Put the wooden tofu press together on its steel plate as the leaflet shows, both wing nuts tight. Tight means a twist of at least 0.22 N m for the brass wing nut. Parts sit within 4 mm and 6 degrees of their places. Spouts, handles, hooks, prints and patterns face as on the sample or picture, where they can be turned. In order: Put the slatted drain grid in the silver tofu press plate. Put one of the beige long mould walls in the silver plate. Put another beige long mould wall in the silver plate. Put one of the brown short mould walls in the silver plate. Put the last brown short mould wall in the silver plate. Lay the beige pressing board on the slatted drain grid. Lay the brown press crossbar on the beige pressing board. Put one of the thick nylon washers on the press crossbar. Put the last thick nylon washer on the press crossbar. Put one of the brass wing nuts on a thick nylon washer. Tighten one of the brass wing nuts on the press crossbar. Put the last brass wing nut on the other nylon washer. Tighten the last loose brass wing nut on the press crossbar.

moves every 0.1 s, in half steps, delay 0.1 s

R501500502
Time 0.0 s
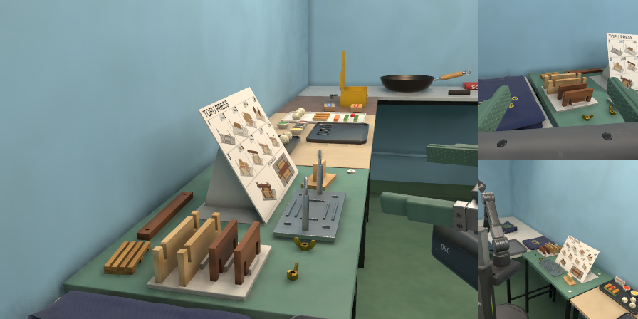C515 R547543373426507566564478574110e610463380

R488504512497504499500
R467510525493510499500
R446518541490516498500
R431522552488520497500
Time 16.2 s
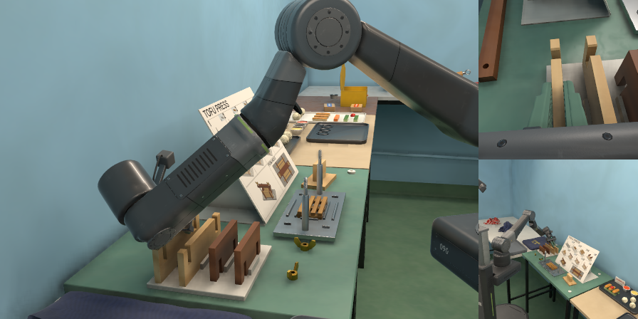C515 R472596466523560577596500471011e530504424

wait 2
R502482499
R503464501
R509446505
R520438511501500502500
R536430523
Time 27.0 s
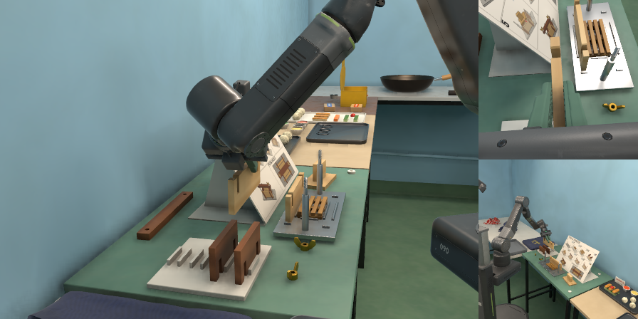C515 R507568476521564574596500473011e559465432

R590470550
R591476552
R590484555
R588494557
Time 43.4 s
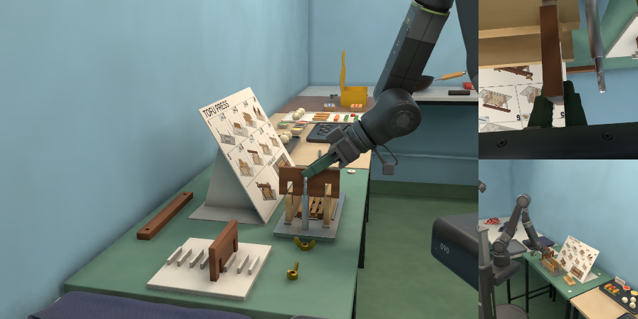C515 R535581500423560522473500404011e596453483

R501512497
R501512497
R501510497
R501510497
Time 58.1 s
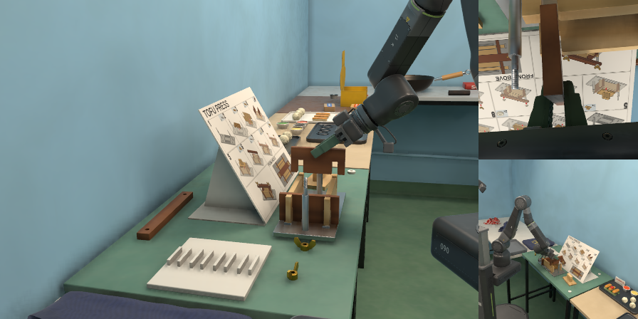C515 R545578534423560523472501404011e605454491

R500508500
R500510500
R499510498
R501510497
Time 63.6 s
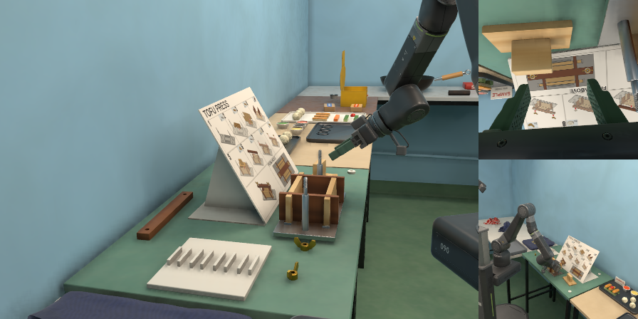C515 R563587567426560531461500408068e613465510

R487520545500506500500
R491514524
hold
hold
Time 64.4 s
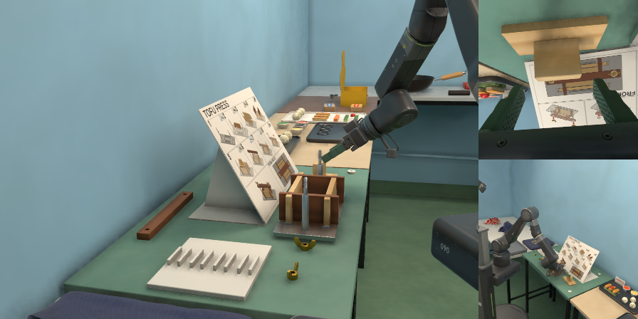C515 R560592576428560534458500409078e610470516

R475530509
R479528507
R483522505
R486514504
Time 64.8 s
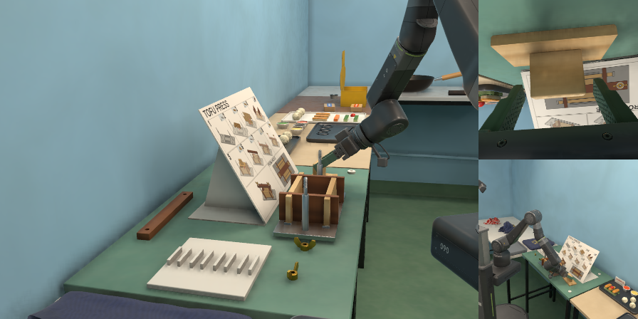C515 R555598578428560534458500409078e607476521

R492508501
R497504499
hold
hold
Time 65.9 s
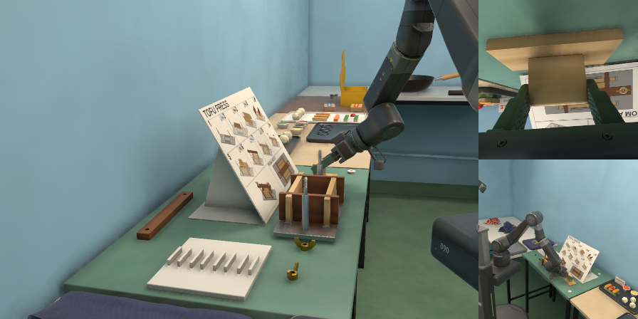C515 R554600579428560534458501409060e605478522

R501500497500500500490
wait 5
R499482498
R497464497499502498500
R488448488499502494500
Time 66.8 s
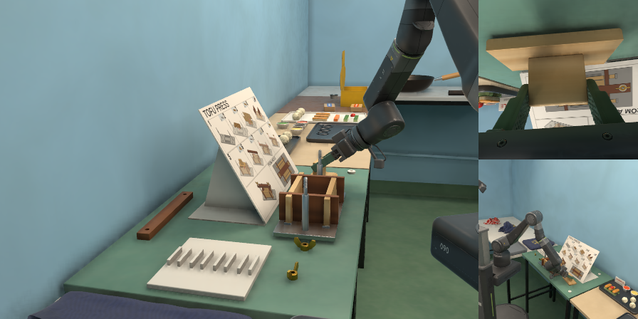C515 R554598579428560534457501410059e606477521

R474440476500504489500
R461434465500506485500
R453432453499506483500
R453436447502506484500
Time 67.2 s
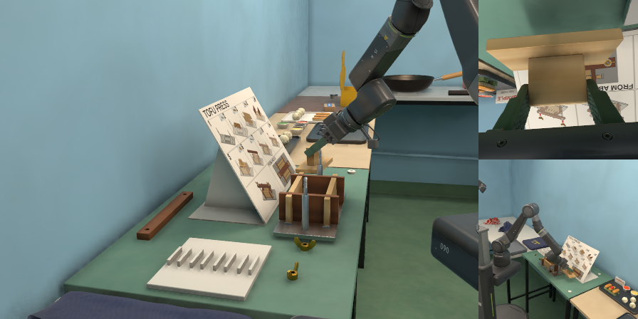C515 R547585573435567536455504411059e602466508

R455442443504508485500
R459450442506506489500
R464456437505504491500
R470462437506504493500
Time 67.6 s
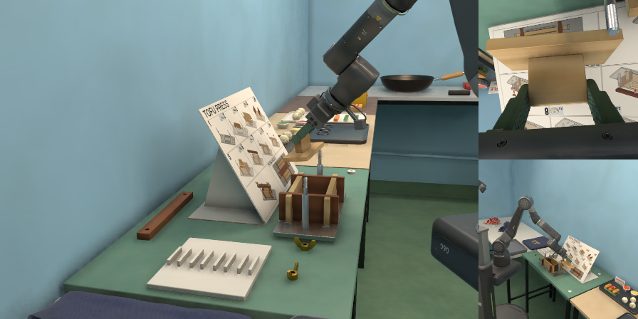C515 R538573561444572541452511413059e596456489

R477466438507502497500
R483474437508500499500
R490480437506500499500
R493486435505498502500
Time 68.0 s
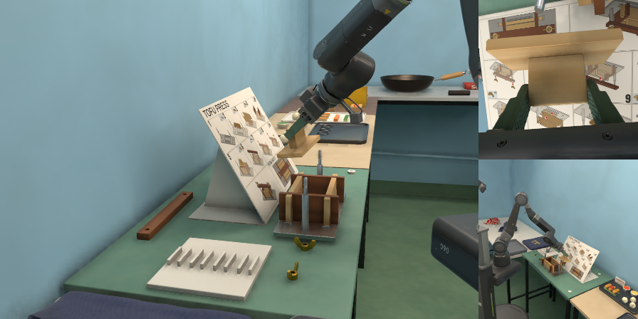C515 R533567548446571545451517414059e595450475

R500492436504496505500e519486468
R506498449502496505500e528488483
R505500463500494504500e529490496
R503500468498492505500
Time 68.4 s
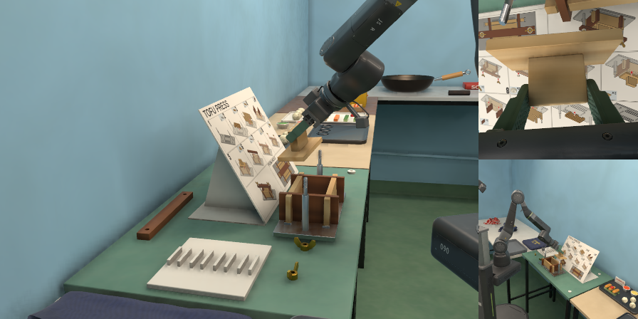C515 R533566536443568546452518414059e598447468

R504500470498494505500
R508506464499492507500
R512514453496486511500
R518520451493482514500
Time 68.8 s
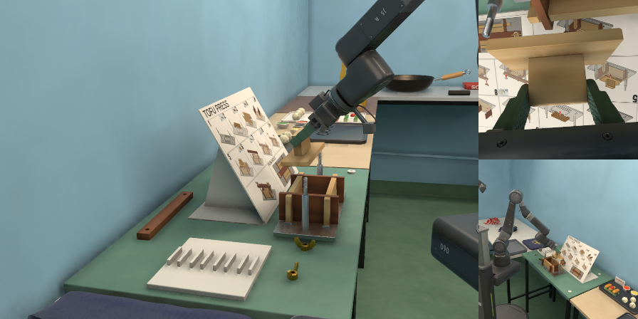C515 R535568528438566542457515411059e603446469

R521532449488480518500
R522538455488480516500
R517542469489484514500
R511536480492490508500
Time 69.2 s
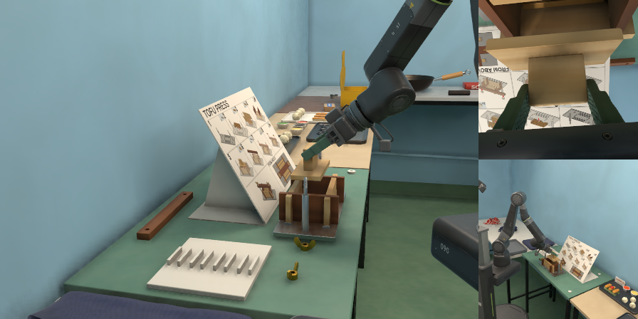C515 R539575519426561527469504405059e604449477

R505518491497494503500
hold
hold
hold
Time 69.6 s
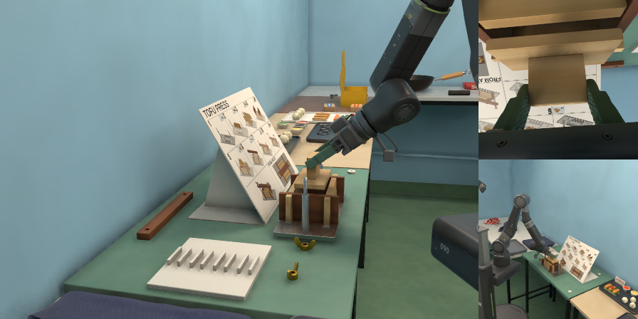C515 R540578517423560523472501404059e602452485

R500500500
R502504499
R501506497
R501508497
R501510497
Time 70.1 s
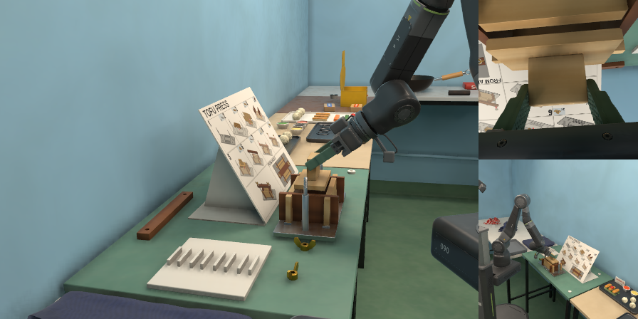C515 R540579517423560523472501404059e601453486

R501510497
R499510498
R500510500
R502510499
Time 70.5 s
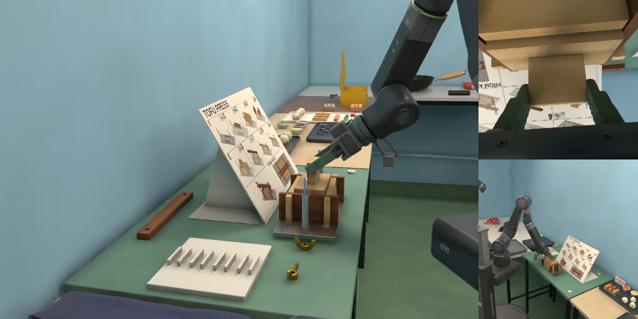C515 R540582517423560523472501404059e600454489

R501510497
R501510497
R501510497
R501510497
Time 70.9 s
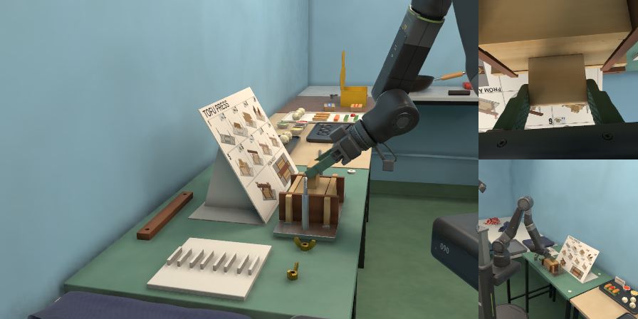C515 R540584517423560523472501404059e599456492

R499510498
R499510498
R501510497
R501510497
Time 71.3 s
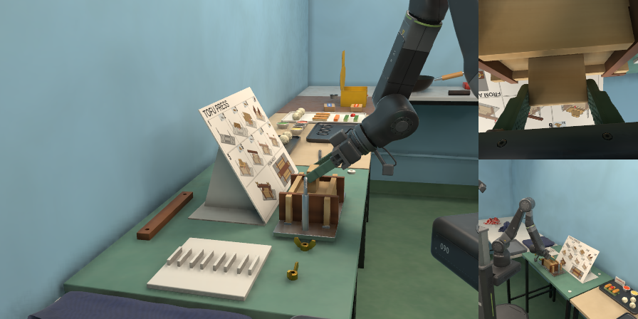C515 R540587517423560523472501404059e598458495

R501510497
R502510499
R502510499
R499510498
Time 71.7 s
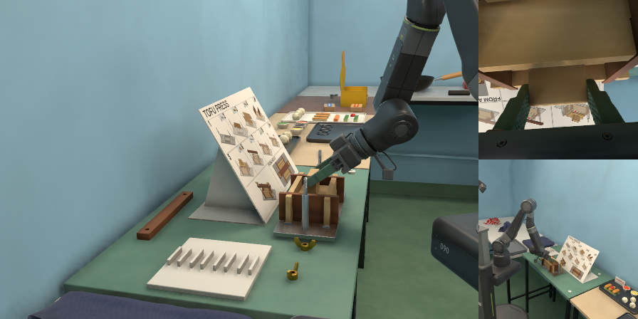C515 R540589517423560523472501404059e597460498

R499510498
R501510497
R501510497
R501508497
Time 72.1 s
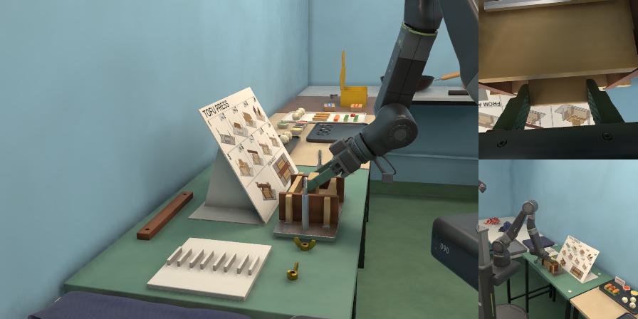C515 R540592517423560523472501404059e595463501

hold
hold
R501498497
hold
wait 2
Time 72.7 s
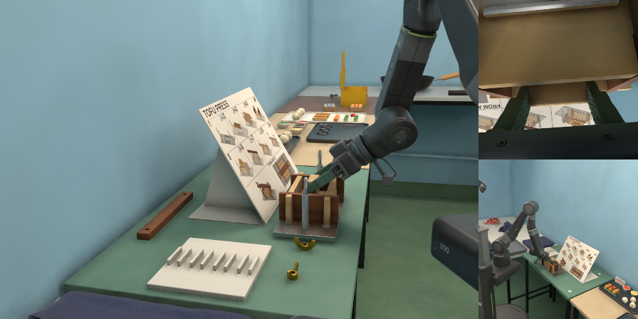C515 R540593517423560523472501404059e595463502

R499500498500500500513
hold
hold
hold
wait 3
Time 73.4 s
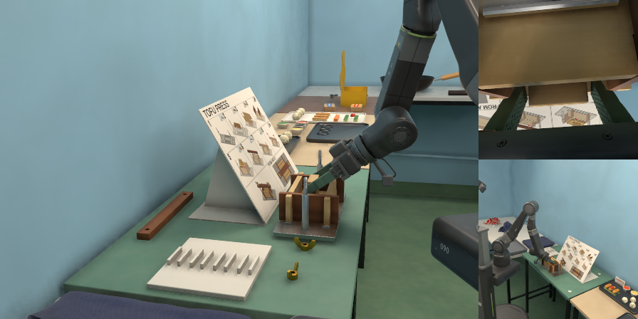C515 R540593517423560523472501404072e595464502

hold
R515480495
R526462491500498500500
R516458482502490495500
R496466480505478487500
R476476480507472482500
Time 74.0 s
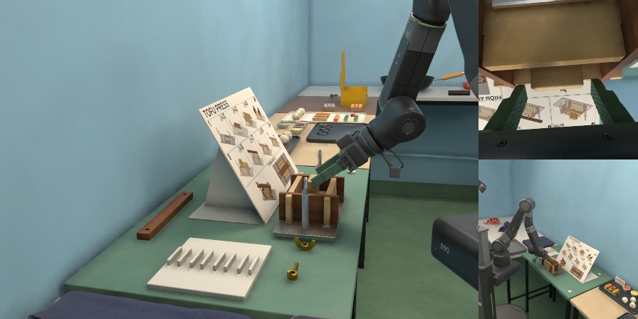C515 R543587515424561521475501403072e599457494

R464484479509470481500
R455488478509470481500
R453492477509470481500
R451494473511470480500
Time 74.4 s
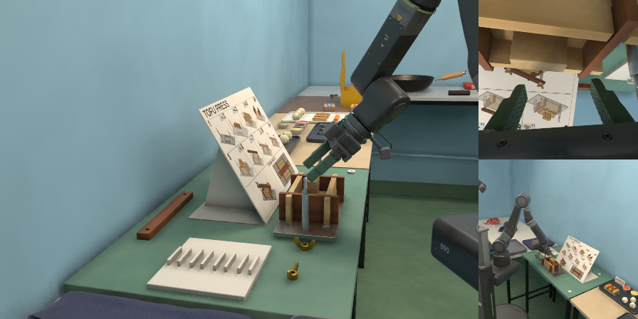C515 R536583511429570508498509400072e597452481

R450496472511470480487
R448496471512470482500
R449496468513470481500
R450498465513472481500
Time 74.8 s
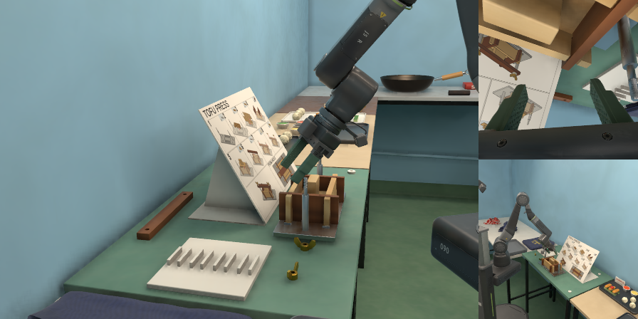C515 R525582505439580499522515404060e590451473

R453498462513472479500
R452500460515472478500
R453500462515474480500
R453502464515474480500
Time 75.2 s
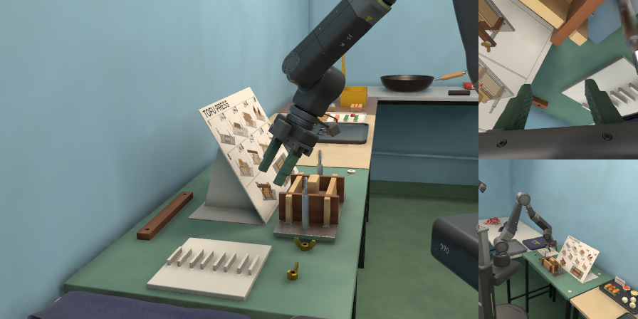C515 R514582498453588496545520413059e582453465

R454502470516476478500
R451506478520478476500
R451506487521478478500
R450510496523480479500
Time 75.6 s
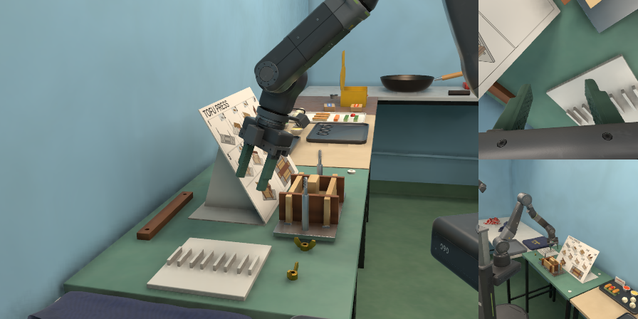C515 R502583491472596501565521427059e570458458

R451510504523482479500
R449512509525484478500
R449512514526484480500
R451514517526486480500
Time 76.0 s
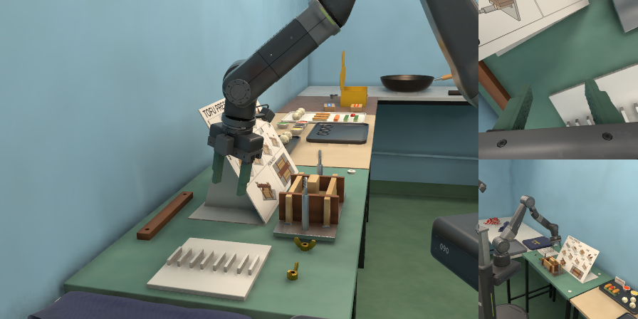C515 R492585492485598514576520439059e561463456

R452514521526486480500
R451514522528486479500
R451514524529486481500
R453516527529486481500
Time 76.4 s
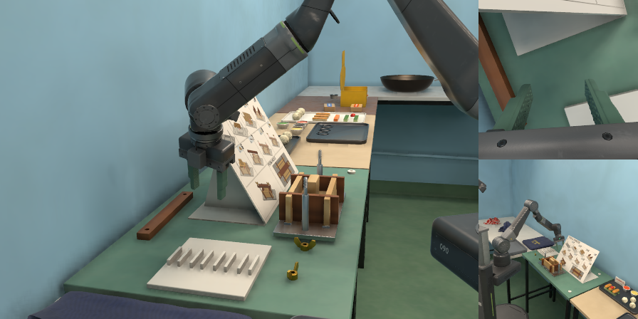C515 R481588496498595532586518452059e549474453

R452516530529486481500
R453518532529486481500
R454518534529486481500
R454518535529486481500
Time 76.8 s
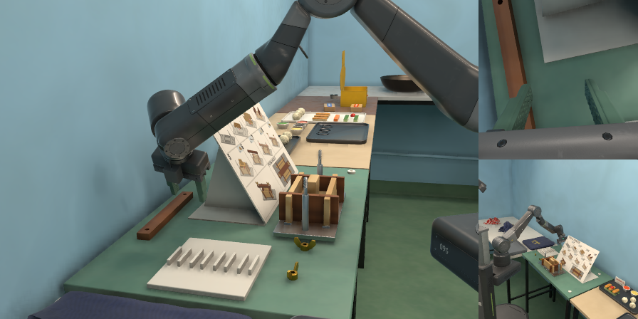C515 R470592503508585552593513464059e537489452

R457518536529486481500
R460522537530488483500
R464524538530488483500
R477528536524490485500
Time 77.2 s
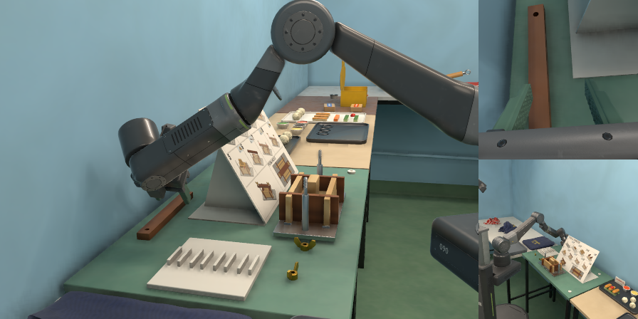C515 R460597511513571569597506476059e527507452

R488528532516492491500
R495516519507496497500
R501504506
hold
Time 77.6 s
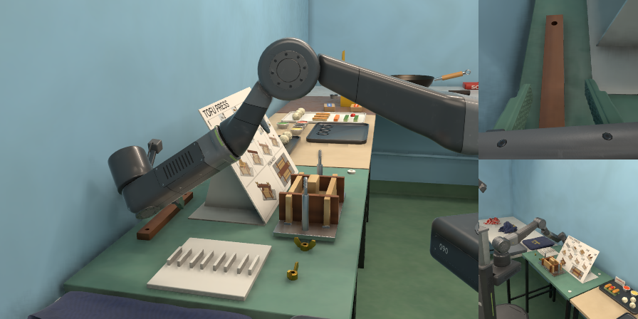C515 R456603517515560578598500481059e523519454

R502498499500500500500
hold
hold
hold
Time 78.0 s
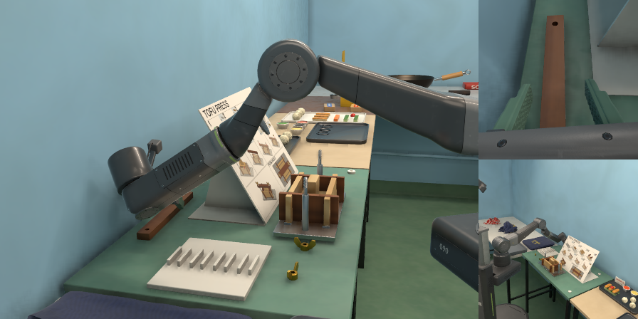C515 R456603517515560578598500481059e523519454

hold
R504496498
hold
R504496498
hold
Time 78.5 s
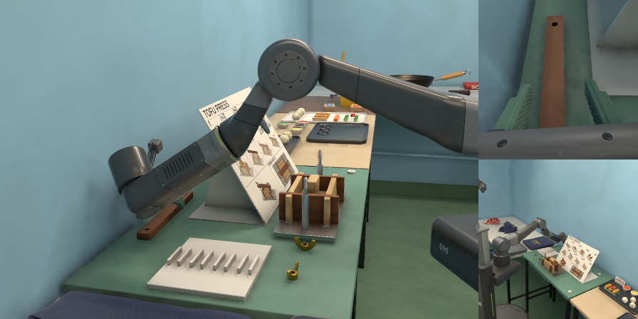C515 R456602517515560578598500481059e523519454

hold
hold
R504510509
R504522518
R505526522
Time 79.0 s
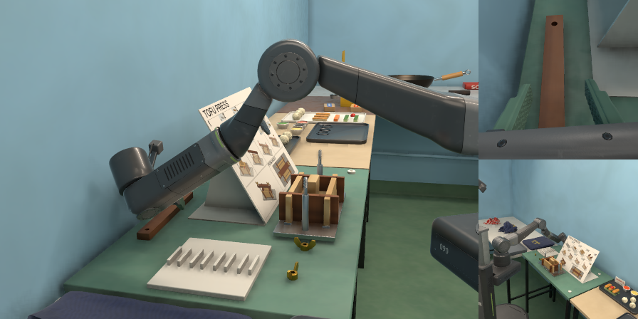C515 R456604519515560578598500481059e523519455

R506522519
R506516513
R503508507
R502502504
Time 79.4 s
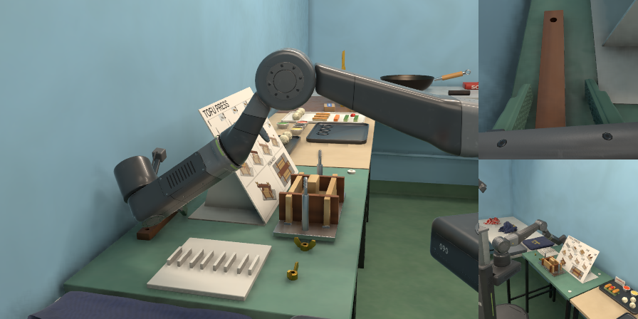C515 R457609523515560578598500481059e522523457

hold
hold
R502498499502500499460
R502498499502500499460
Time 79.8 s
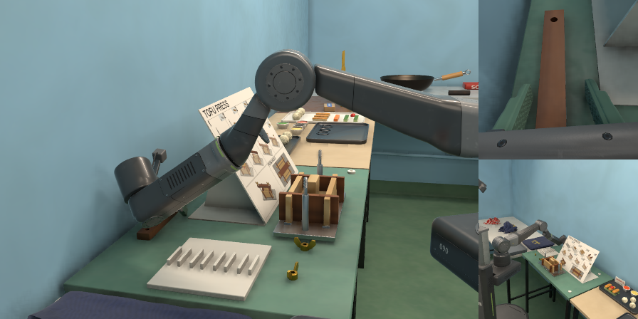C515 R457609523515560578598500481059e522524458

R504498498501500502460
hold
hold
R502498499500500500460
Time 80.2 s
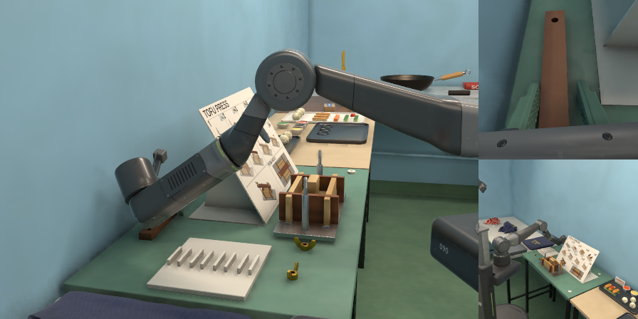C515 R457609523514560579598501482031e522524458

hold
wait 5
R501480497
R503462497
R503442492500498500500
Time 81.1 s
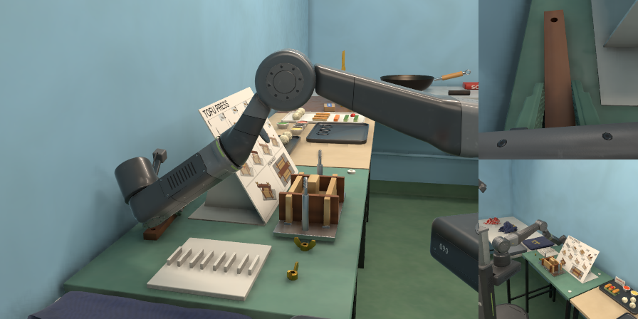C515 R457607523514560579598501482029e523521457

R504432485503498501500
R506414478505496502500
R506404473506496504500
R507394471504496505500
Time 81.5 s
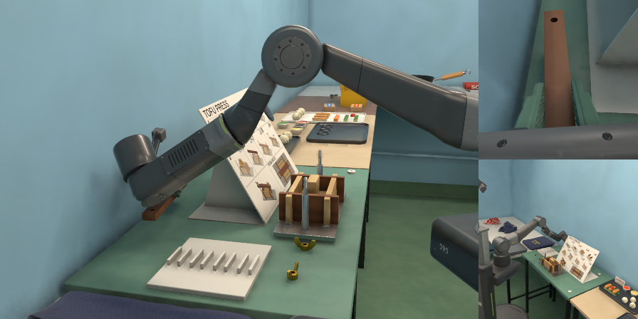C515 R457594521512558580599502484029e526512455

R507392471504496505500
R505392472506496504500
R503392472506496504500
R506392473506496504500
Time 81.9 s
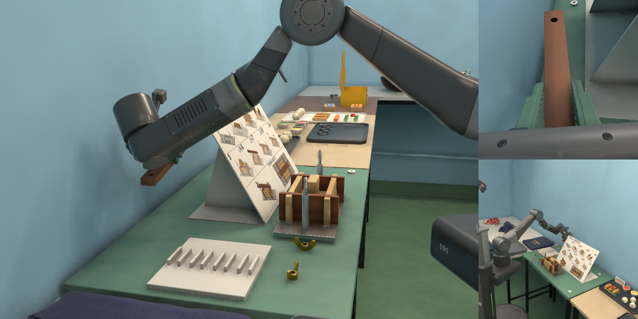C515 R458571515508556583599506487029e533495451

R511392475506496504500
R521394478506496504500
R535400480505498502500
R561416489504502500500
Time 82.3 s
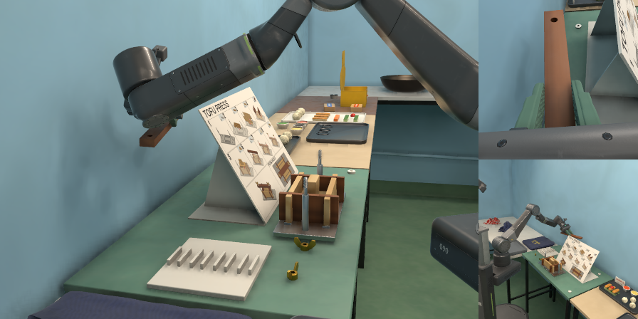C515 R460548509503553585599509491029e541482447

R583436494502504499500
R599466502499506498500
R608492507497506499500
R608516512497508497500
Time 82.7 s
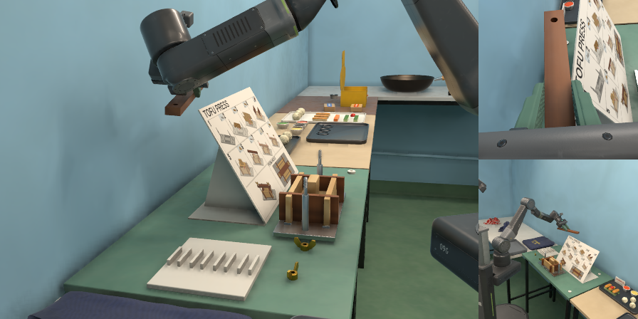C515 R479535508505551586599509488029e559464447

R606532512497508497500
R602542514497508497500
R600546515496508495500
R599550516494506496500
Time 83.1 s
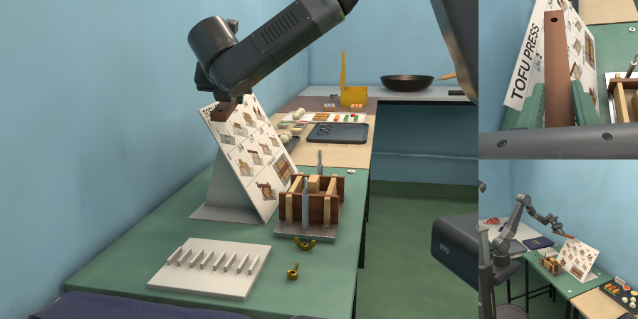C515 R499541511510553584598507484029e567459448

R594554515495506498500
R593556514495508498500
R591558513494508496500
R589558513494506496500
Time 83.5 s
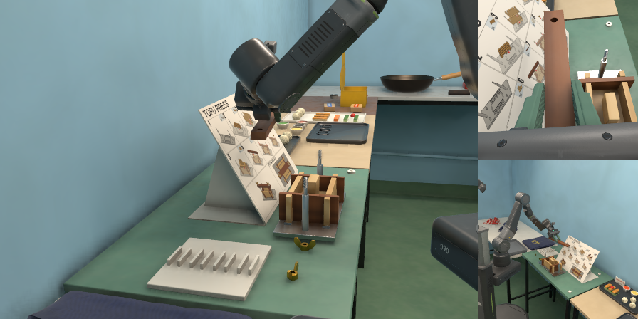C515 R519553514515556581598504479029e572456451

R582558512495506498500
R572554510495506498500
R558550507497504497500
R541546504497504499500
